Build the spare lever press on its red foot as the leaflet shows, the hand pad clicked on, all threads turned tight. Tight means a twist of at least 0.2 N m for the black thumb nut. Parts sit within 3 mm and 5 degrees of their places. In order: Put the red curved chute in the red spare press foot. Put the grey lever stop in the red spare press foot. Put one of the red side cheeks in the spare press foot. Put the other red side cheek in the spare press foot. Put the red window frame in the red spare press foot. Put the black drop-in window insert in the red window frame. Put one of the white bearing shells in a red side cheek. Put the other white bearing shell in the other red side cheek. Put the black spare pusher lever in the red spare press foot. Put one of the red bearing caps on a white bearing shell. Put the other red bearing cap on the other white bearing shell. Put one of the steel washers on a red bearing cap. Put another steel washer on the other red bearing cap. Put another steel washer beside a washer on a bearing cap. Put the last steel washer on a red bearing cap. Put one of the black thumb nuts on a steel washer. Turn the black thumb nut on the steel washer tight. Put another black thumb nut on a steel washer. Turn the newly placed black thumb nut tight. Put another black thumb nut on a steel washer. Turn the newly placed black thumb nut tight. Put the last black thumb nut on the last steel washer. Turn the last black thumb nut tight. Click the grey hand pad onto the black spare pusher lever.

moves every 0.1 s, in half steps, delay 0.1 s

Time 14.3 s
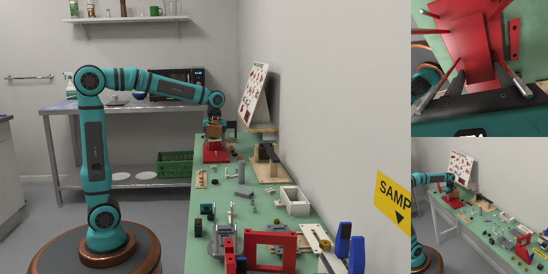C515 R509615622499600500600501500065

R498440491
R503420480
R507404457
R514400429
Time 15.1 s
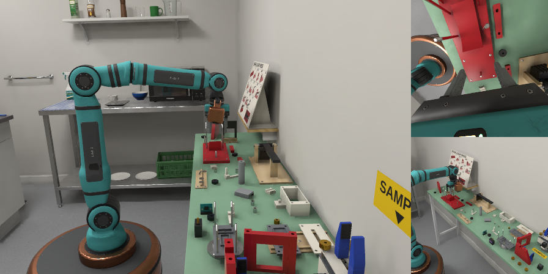C515 R512594608499600501600501500065

R536476329
R538482328
R536484327
R538486325
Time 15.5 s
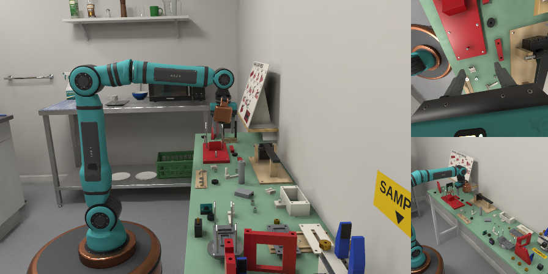C515 R518589582499600501600501500065

R537488324
R536490327496502498500
R536498332
R532508345
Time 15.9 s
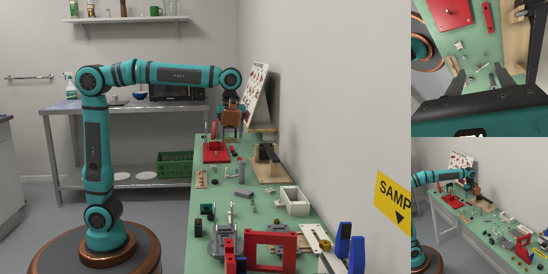C515 R525587552500600501600500500065

R527528371497500500500
R521540399
R513548435
R507544462
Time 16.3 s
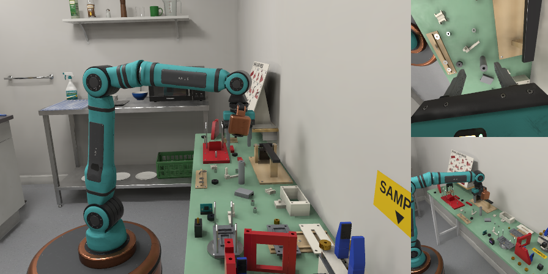C515 R530590534500600501600500500065

R504532482
R501520494
hold
hold
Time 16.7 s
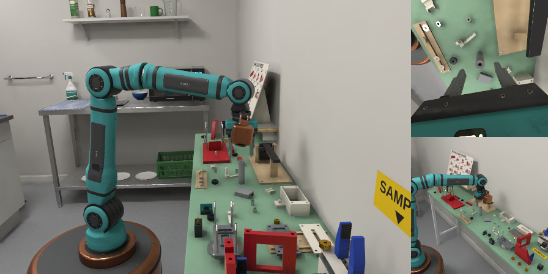C515 R531596529500600500600500500065

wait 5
R500498503
hold
hold
hold
R498510501500500500471
